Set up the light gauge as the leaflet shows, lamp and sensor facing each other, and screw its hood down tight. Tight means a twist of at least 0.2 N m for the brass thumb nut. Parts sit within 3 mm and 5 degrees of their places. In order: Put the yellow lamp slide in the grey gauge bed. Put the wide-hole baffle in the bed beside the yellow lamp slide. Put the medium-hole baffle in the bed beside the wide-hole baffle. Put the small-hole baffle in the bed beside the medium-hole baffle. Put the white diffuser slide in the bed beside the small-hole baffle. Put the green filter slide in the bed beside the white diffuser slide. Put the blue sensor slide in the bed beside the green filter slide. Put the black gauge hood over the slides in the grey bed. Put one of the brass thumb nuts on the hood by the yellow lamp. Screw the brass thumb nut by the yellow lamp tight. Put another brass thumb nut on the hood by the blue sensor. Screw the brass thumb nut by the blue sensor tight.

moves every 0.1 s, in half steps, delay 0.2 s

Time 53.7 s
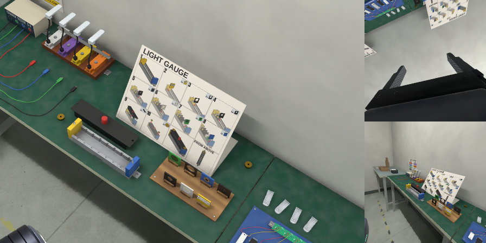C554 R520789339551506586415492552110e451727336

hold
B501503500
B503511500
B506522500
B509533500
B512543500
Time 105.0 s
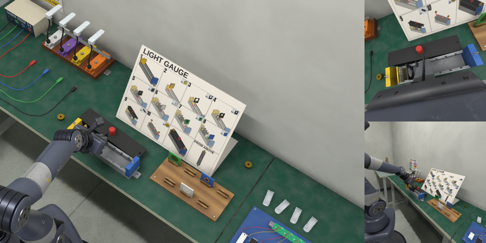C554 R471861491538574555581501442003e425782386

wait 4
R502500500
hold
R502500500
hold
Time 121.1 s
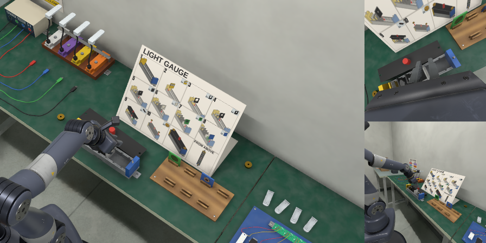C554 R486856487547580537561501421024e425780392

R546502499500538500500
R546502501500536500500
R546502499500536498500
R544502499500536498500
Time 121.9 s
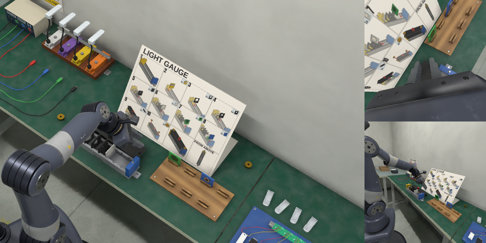C554 R505857487561579507510501401024e435779412

R544502499500536498500
R542500499500538498500
R540500498500538500500
R540502500500536500500
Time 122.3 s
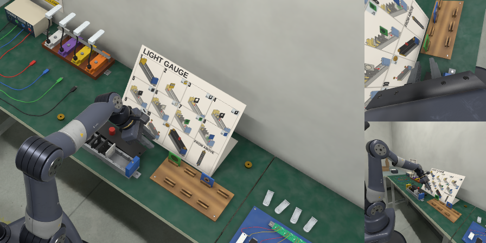C554 R514857487561579492486501401024e439780420

R540504498500536498500
R541506496500536498500
R537508494500534498500
R527512491500530500500
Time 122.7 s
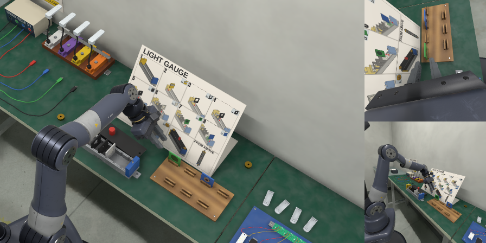C554 R522858487557579475459501409024e447783431

R515514490500522500500
R507510493
R502502496
R500498498500500500500
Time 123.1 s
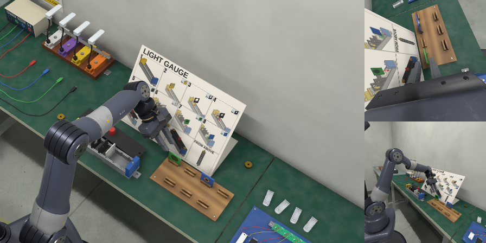C554 R528861485551579465442501419024e453787439

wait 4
R498500496
hold
hold
hold
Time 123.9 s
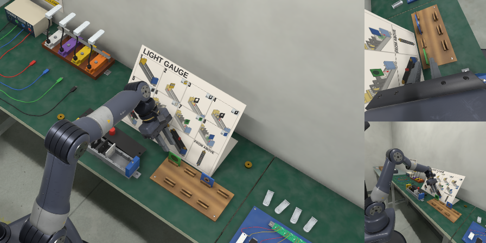C554 R527861485551579465442501419024e453787439

R509514491
R518530482
R522536478
R522534482
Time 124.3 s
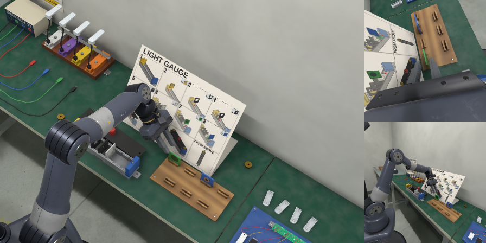C554 R529864483551579464442501419024e455788439

R518526486
R511518489
R505508492
hold
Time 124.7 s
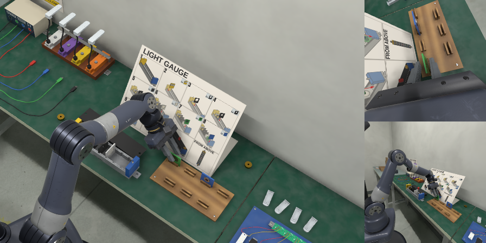C554 R533870481551579465442501419024e457789440

hold
R500498498500500500476
hold
hold
hold
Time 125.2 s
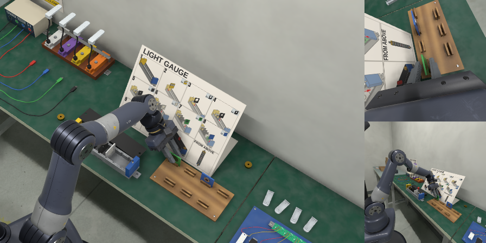C554 R534871480551579464442501419016e457789440

hold
hold
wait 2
R498472498
R498446498498498500500
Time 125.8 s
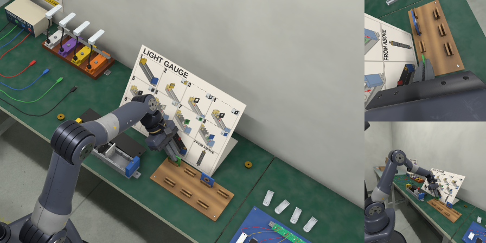C554 R534871480551579465442501419003e457789440

R500438500500484500500
R500444502500470500500
R492448501500462500500
R484452502500460500500
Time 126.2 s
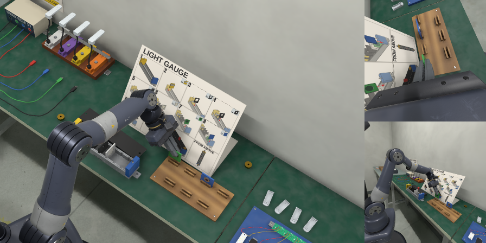C554 R534862481552578467446500416003e455787436

R470462501500462500500
R458472500500462500500
R452484499500462500500
R450494501500462500500
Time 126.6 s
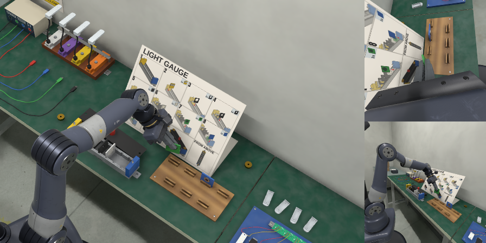C554 R529851481560578485476500403003e444781423

R448500500500462500500
R446500500502460500500
R446500500502460502500
R446500498500462502500
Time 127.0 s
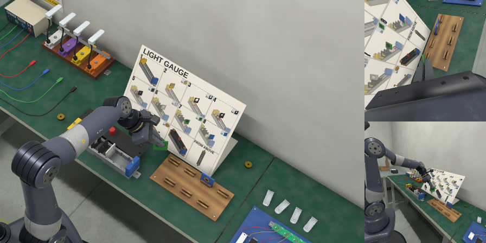C554 R519850482563578501501500400003e437779414

R446500498500462500500
R446500500500462500500
R446500500500460502500
R444500498500460502500
